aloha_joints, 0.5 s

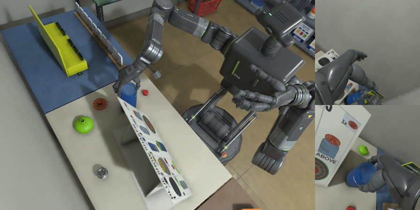R joints 123 59 -105 103 69 -75 66, 573 -319 929, 0 1 -100, 95 -33 0, 74, tips 15 3 125, 24 92 126, 6 92 125, -10 43 56, -22 42 51. L joints 85 12 -8 124 43 -91 113, 466 66 1297, 28 -96 9, -96 -28 -2, 96, tips 15 12 123, 21 -106 124, 4 -106 125, -13 -107 122, -28 -104 102. Torso joints 172. Base. Camera 934 136 1723, -43 -33 -84, -73 67 11
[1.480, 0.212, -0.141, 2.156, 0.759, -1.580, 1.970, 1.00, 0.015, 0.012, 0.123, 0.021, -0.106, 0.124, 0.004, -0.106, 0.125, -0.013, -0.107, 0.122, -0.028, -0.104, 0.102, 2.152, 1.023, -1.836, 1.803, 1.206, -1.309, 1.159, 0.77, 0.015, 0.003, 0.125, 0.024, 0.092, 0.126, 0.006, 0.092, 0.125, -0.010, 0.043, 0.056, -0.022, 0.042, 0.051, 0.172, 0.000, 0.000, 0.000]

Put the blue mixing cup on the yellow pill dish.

[1.477, 0.211, -0.142, 2.156, 0.758, -1.578, 1.968, 1.00, 0.015, 0.012, 0.123, 0.021, -0.106, 0.124, 0.004, -0.106, 0.125, -0.013, -0.107, 0.122, -0.028, -0.104, 0.102, 2.123, 0.665, -1.915, 1.487, 1.343, -1.874, 2.146, 0.61, 0.017, 0.040, 0.120, 0.023, 0.074, 0.126, 0.006, 0.073, 0.123, -0.011, 0.042, 0.057, -0.021, 0.041, 0.052, 0.173, 0.000, 0.000, 0.000]
